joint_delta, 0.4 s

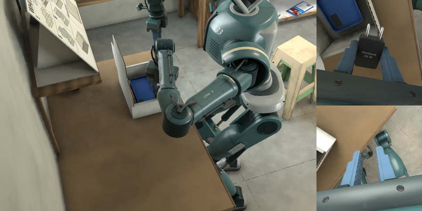R joints 94 46 -83 125 98 -97 100, 349 -149 128, -1 0 -100, -34 -94 1, 24. L joints 90 48 -81 133 92 -98 -21, 330 155 116, 8 2 -100, -96 29 -7, 37. Torso joints 327. Base. Camera 290 1208 1184, 3 -67 -74, -100 -2 -3

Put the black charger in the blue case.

R499501500500500501499500 L491354482374481505752496
